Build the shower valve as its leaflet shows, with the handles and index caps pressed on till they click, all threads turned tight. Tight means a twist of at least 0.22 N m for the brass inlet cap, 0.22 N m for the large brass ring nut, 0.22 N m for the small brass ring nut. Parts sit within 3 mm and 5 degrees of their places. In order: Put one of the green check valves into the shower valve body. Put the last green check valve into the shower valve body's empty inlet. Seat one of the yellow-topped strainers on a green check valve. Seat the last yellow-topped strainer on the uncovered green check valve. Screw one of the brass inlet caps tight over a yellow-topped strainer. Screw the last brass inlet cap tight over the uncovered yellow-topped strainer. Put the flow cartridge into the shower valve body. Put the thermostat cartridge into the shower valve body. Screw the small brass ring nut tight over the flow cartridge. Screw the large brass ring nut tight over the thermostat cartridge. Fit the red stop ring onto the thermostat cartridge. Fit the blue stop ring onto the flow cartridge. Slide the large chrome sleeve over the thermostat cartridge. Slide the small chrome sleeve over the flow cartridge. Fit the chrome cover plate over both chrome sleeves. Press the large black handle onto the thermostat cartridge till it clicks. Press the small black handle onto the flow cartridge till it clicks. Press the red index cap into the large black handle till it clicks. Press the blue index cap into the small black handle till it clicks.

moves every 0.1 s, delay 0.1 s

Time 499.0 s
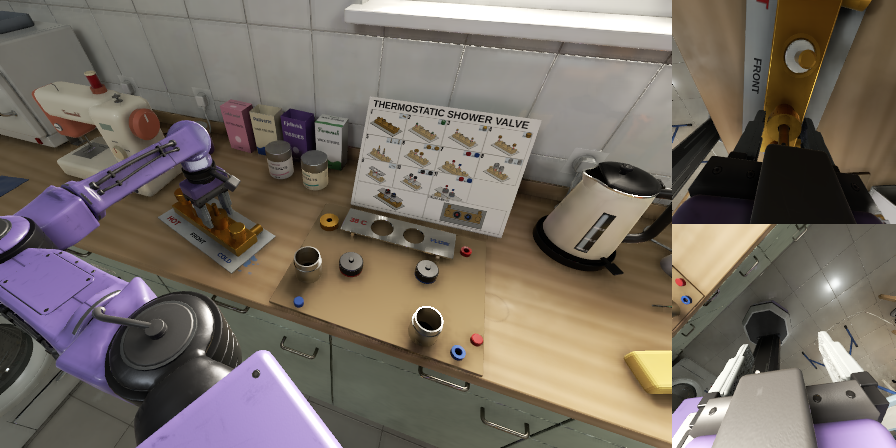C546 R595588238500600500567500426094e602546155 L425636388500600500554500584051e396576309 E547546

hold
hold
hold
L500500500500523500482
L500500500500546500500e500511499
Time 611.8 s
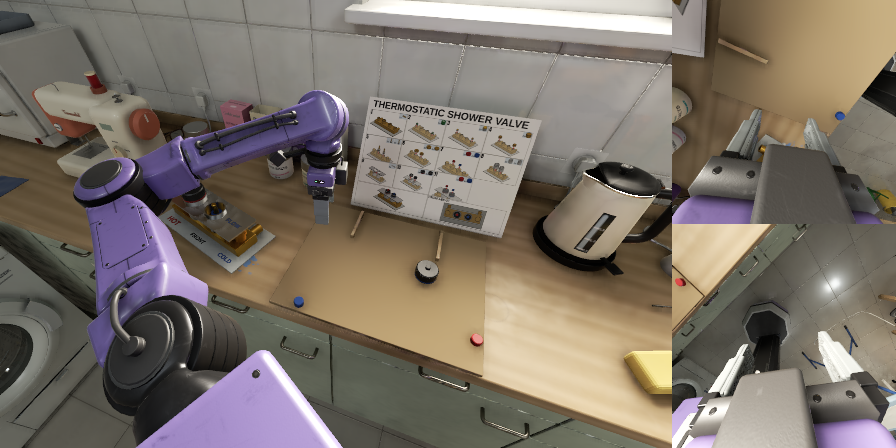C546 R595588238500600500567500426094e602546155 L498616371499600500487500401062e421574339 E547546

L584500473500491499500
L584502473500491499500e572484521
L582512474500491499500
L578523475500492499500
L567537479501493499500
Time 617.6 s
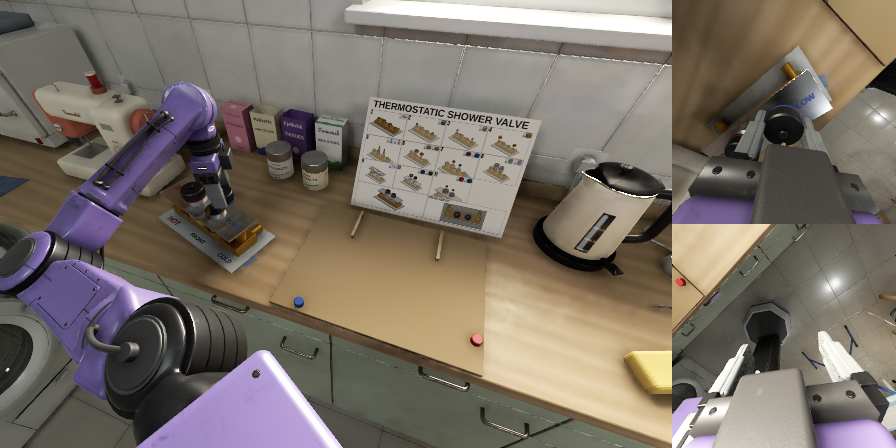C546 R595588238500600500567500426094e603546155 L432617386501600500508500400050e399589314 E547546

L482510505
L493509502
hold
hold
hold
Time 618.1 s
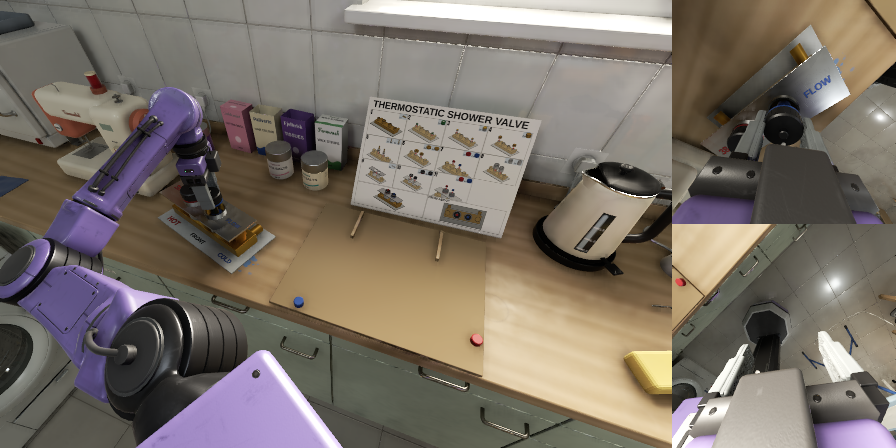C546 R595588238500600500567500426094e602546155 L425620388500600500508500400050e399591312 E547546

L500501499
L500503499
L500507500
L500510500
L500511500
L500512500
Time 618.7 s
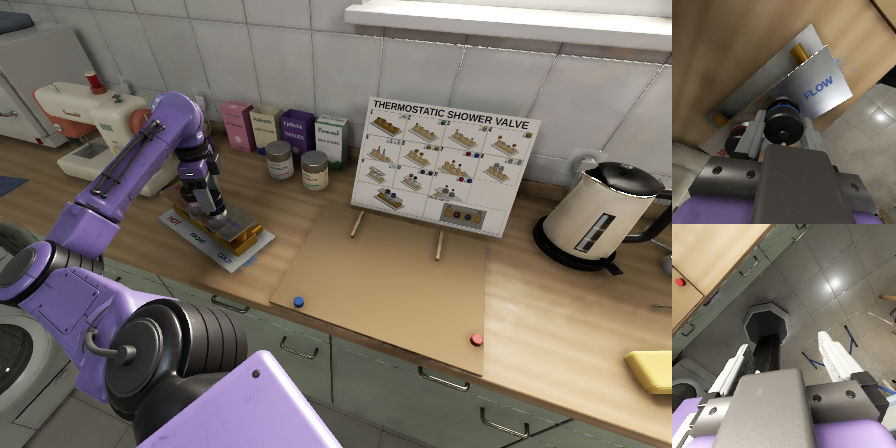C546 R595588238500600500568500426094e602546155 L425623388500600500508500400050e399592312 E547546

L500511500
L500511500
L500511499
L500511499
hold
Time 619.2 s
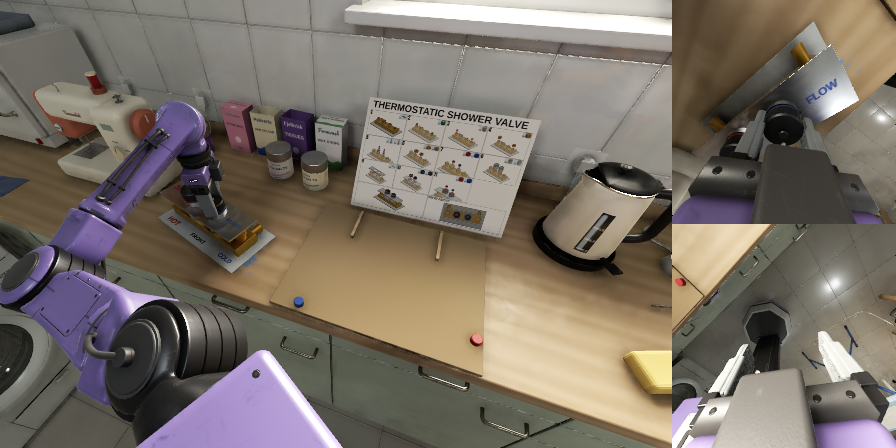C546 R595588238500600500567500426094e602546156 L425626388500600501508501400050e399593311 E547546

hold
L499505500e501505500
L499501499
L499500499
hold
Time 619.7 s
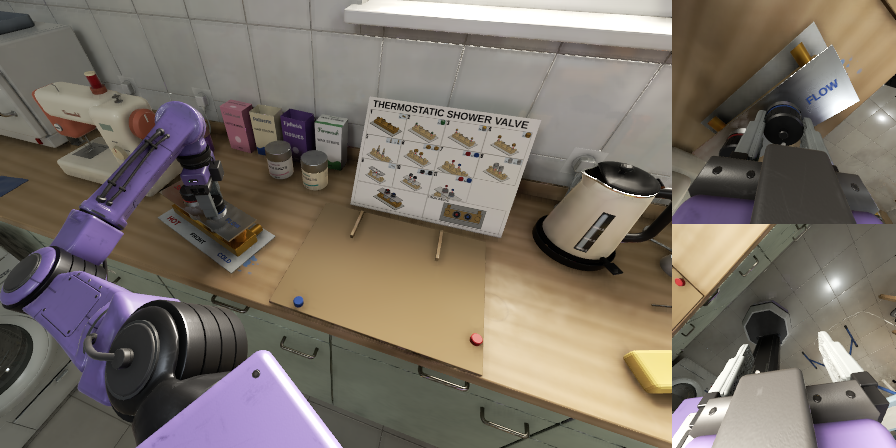C546 R595588238500600500568500426094e602546155 L425626388500600500508501400050e399594311 E547546

hold
hold
L500498499
L500497499
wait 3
L499498499499500500510
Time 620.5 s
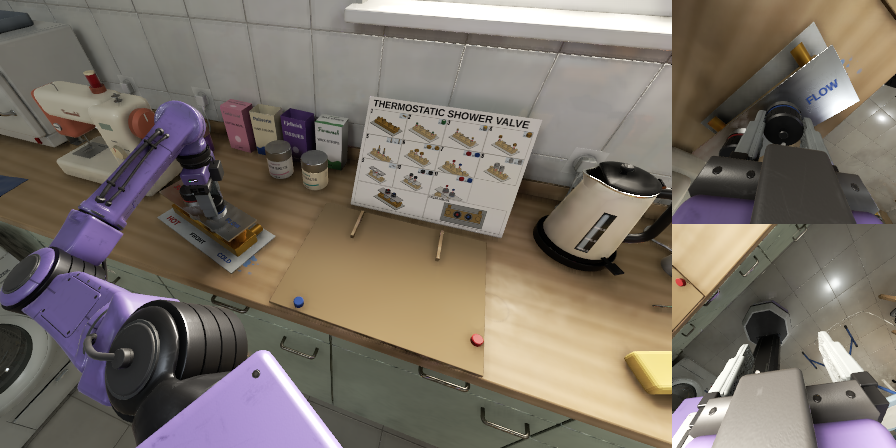C546 R595587238500600500567500426094e602546155 L425626387500600501508501400050e399594310 E547546

L499499499
L500501499
hold
hold
hold
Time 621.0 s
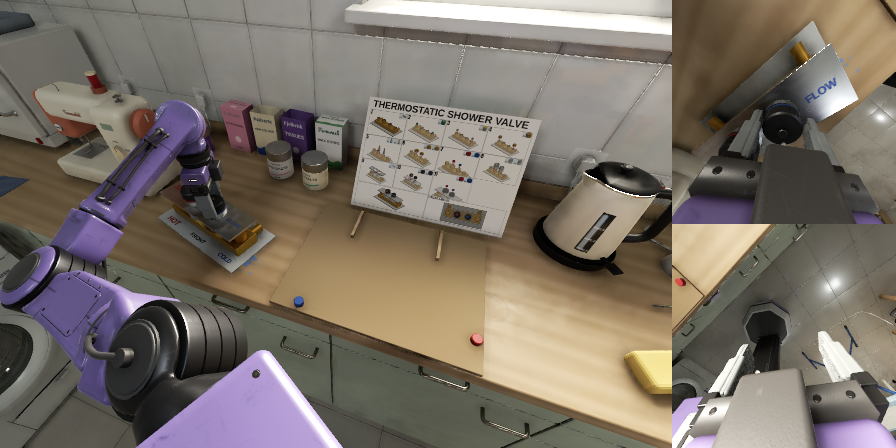C546 R595587238500600500568500426094e602546155 L425626388500600500508500400060e399594311 E547546

hold
hold
hold
hold
L500490500
L500479500
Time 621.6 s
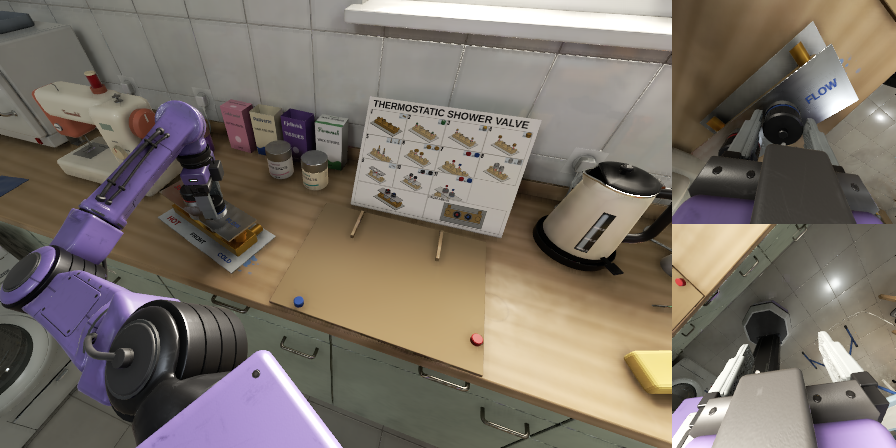C546 R595587238500600500567500426094e602546155 L425626387500600500508500400060e399594311 E547546

L500471500
L501470499
L506479497
L513489494500501500473
L527497487500502500500
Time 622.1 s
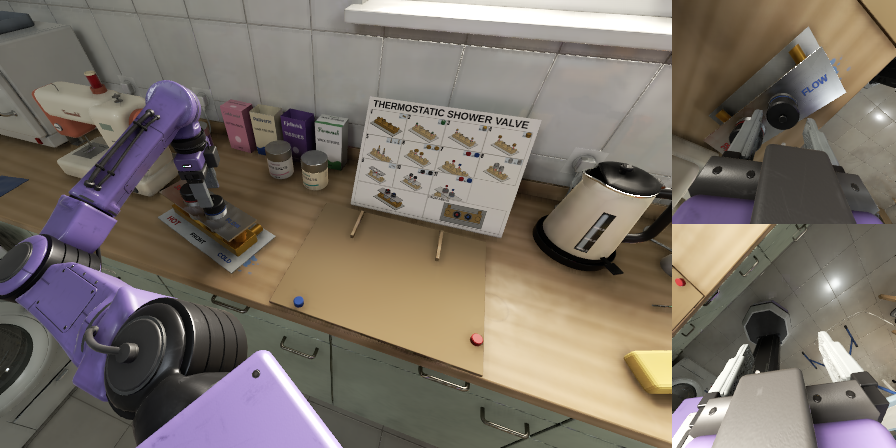C546 R595588238500600500567500426094e602546155 L426616387500600500508500400060e398589313 E547546

L541499479500503500500
L556500471500505500500
L567500465500506500500e502495505
L574500462500506500500e505494511
L576500461499506499500
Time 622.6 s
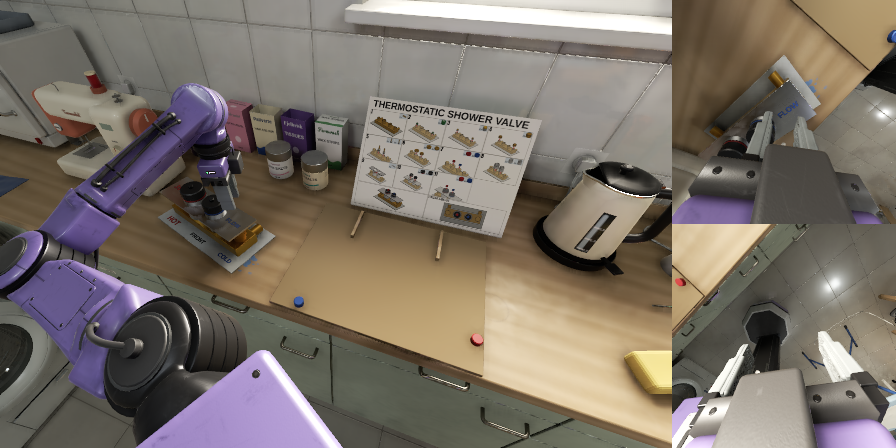C546 R595587238500600500567500426094e602546155 L443616379499600501503501400033e398587313 E547546

L576500461499506499500
L576500461499506499500
L577500460499506499500
L577500460499506500500
L577500460500506500500
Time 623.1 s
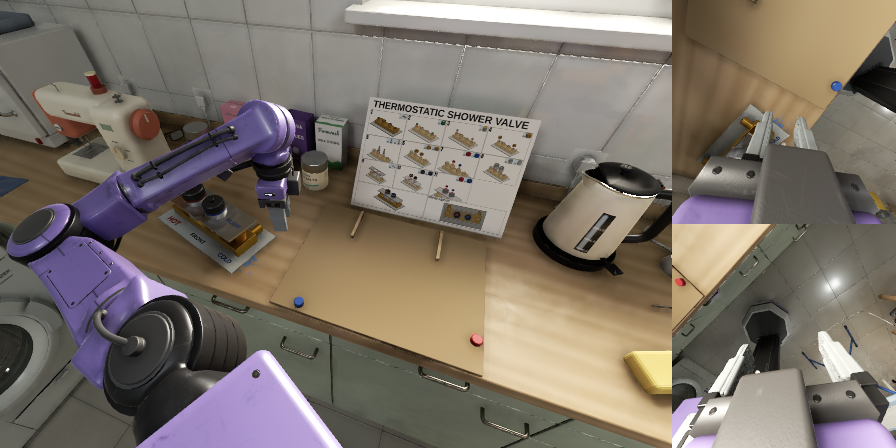C546 R595588238500600500567500426094e602546155 L475616362500600500495500400033e404582323 E547546

L577500461500506499500
L577500461500506499500
L577500460499507499500
L577500460500507499500
L577500461500506499500
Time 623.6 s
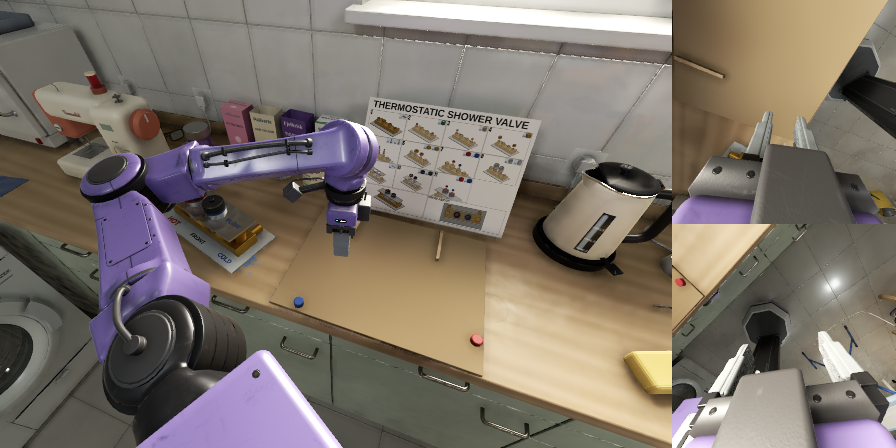C546 R595588238500600500567500426094e602546155 L506616346499600500486500401033e424572341 E547546

L578500461500506499500e581479523
L578500461500506499500e583484516
L578505460500506498500e584490508
L577512460500506498500e584495500
L575526462500506498500e581506494
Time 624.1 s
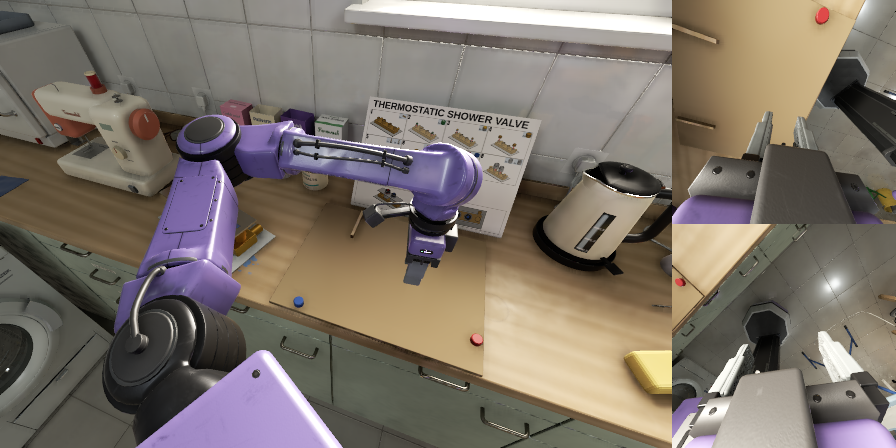C546 R595588238500600500567500426094e602546155 L538616330498600500477500403033e458564351 E547546

L571538464500506498500e578516488
L560549469500505499500e565523486
L547552476500504498500e551528486
L530544485
L516531492
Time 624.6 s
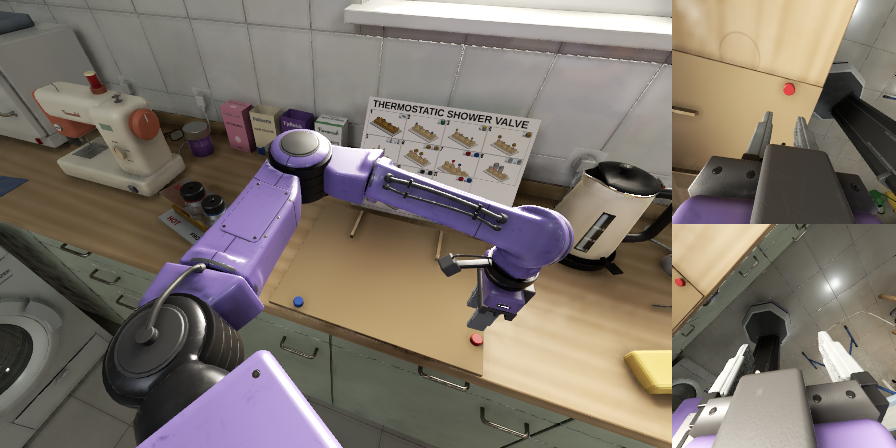C546 R595588238500600500567500426094e602546156 L565631315498600500470500405033e488569346 E547546

L507517497
hold
hold
L500501501500500500500
hold
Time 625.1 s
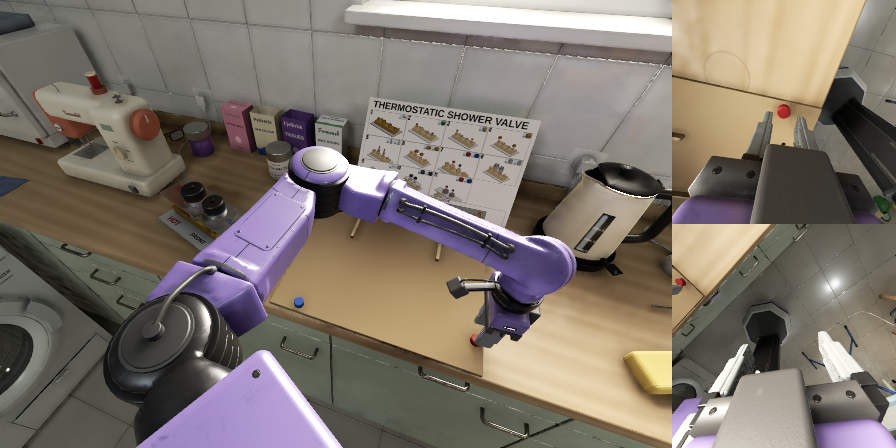C546 R595588238500600500568500426094e602546155 L570640313500600500469500405033e493574345 E547546

hold
L500501500
L500504500
L500512500
L500520500
L500523500e502514499
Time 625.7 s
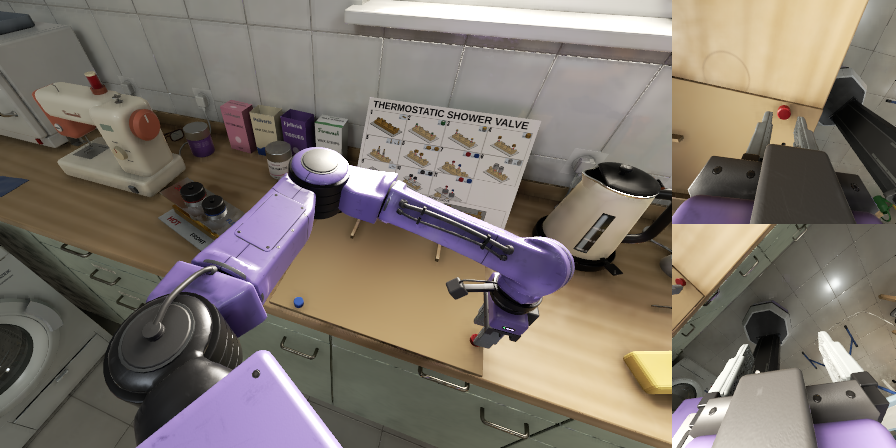C546 R595588238500600500567500426094e602546155 L570641313500600500469500405033e493575345 E547546

L500520500e502514499
L500513500
hold
hold
hold
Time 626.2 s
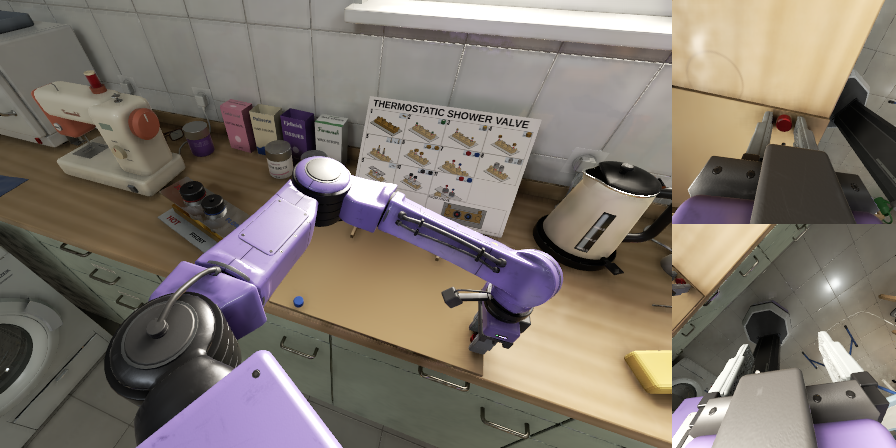C546 R595587238500600500567500426094e602546155 L570648313500600500469500405033e493578344 E547546

L500500500500500500477
hold
hold
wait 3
L500490500
L499478501
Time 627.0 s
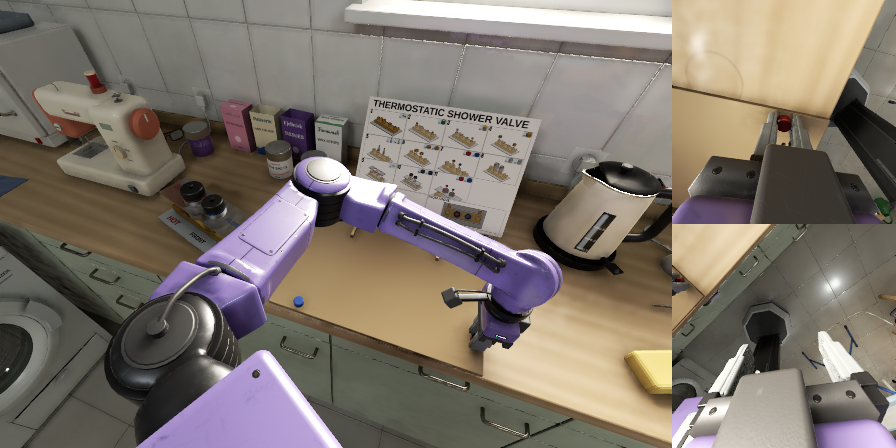C546 R595587238500600500567500426094e602546155 L570648313500600500469500405021e494578344 E547546

L495460503
L488448506e484473506
L476439513e472469509
L462437520e457470512
L447441528e442474513
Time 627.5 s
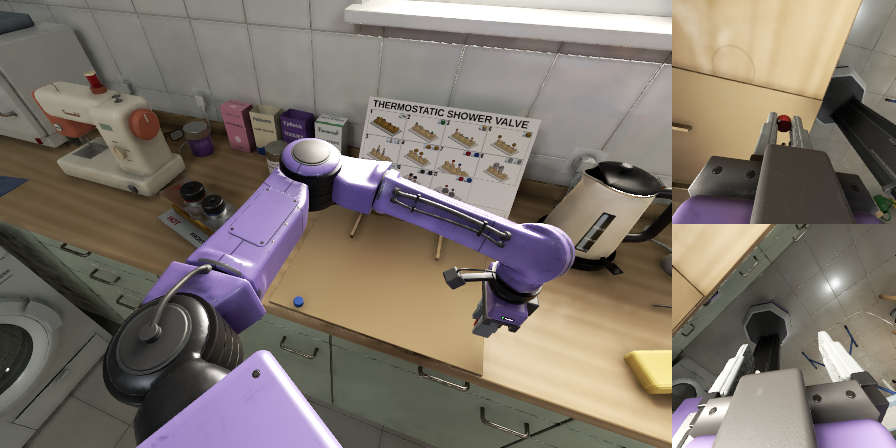C546 R595588238500600500568500426094e602546156 L567633315500600500469500405021e489570346 E547546

L436449534e431481511
L429466537e422493508
L427482538
L426494538
L426499539
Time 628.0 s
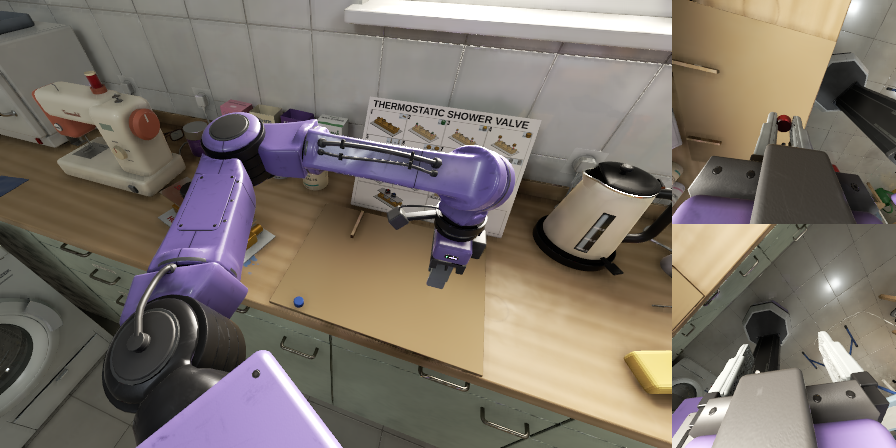C546 R595588238500600500568501426094e602546155 L542614329501600500469501405021e460564351 E547546

L426500539
L426500539
L426500538
L426501538
L426501538
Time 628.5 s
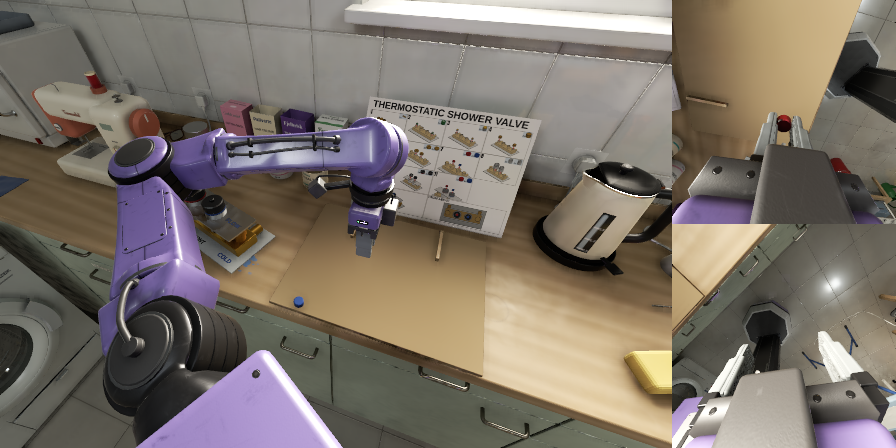C546 R595588238500600500568501426094e602546155 L511613345501600500469500405021e428570343 E547546

L425501539
L426500540e458519461
L425501539
L425501539
L425500539
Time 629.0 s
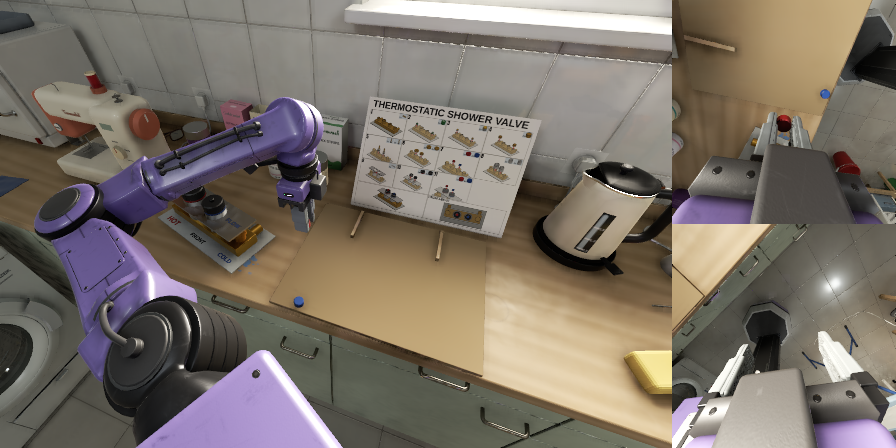C546 R595588238500600500567501426094e602546155 L481613361501600500469500405021e407580327 E547546

L425500539
L425501539
L425501539
L425501539
L425501539
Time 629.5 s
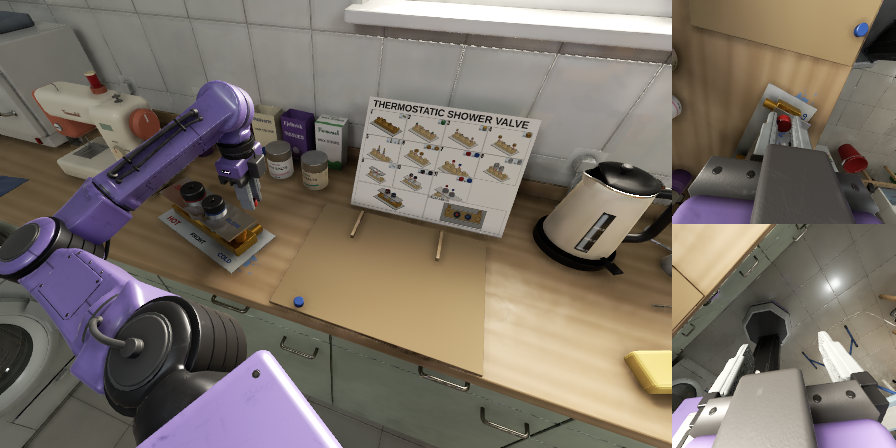C546 R595588238500600500567500426094e602546155 L450613378501600500469500405021e400585316 E547546

L426501539
L428500537e507508509
L433500535e509504513
L443501529e510504514
L456503522
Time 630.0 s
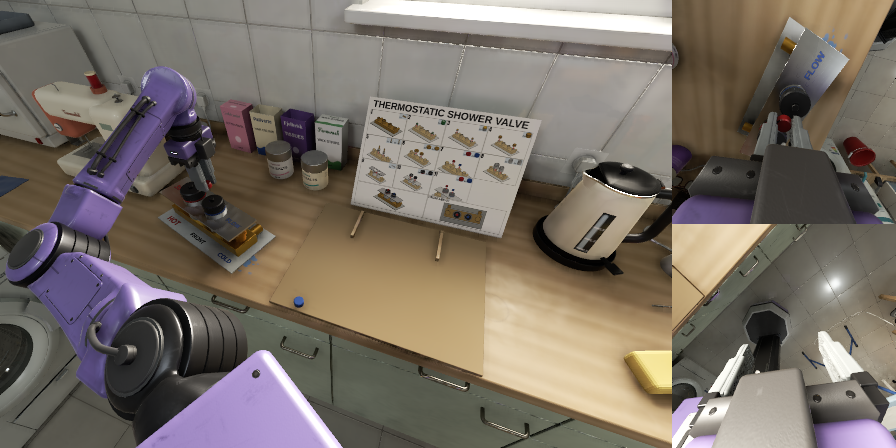C546 R595588238500600500567500426094e602546155 L420613394501600499469500405021e401588318 E547546

L472507514
L485510507
L493509503
hold
hold
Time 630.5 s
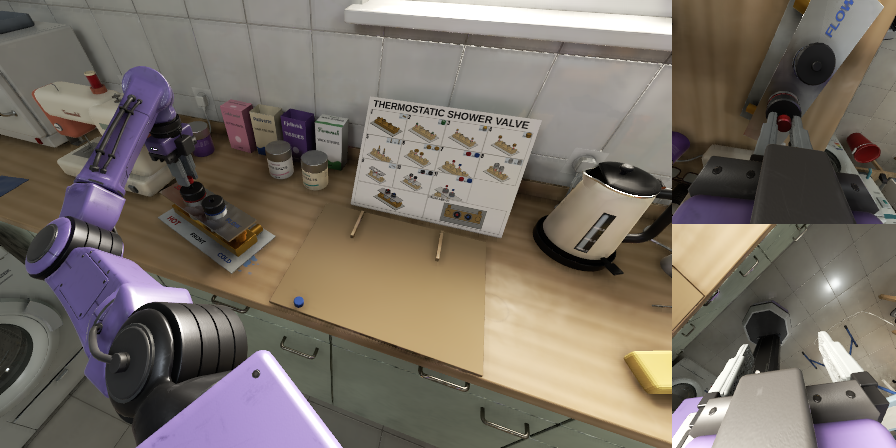C546 R595588238500600500568500426094e602546155 L409616400500600500469500405021e404589321 E547546

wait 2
L501501500
L501503500
L500506500
L500509500
L500510500
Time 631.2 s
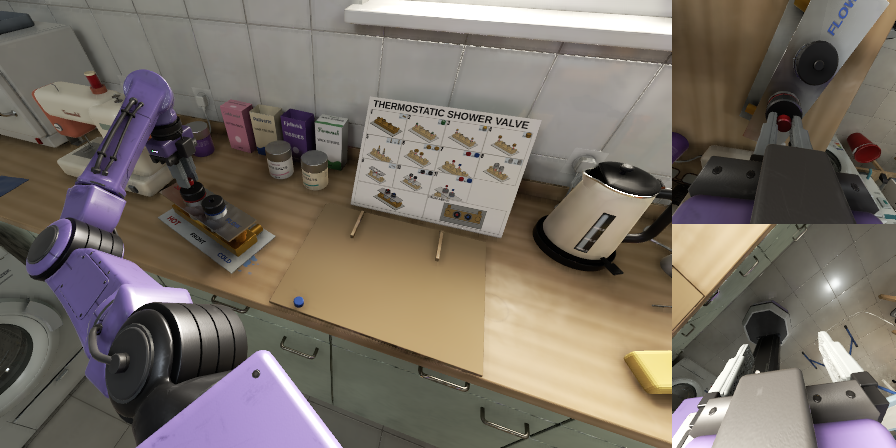C546 R595588238500600500568500426094e602546155 L408617400500600500469500405021e404589321 E547546

L500510500
L500510499
L500510499
hold
L500508500
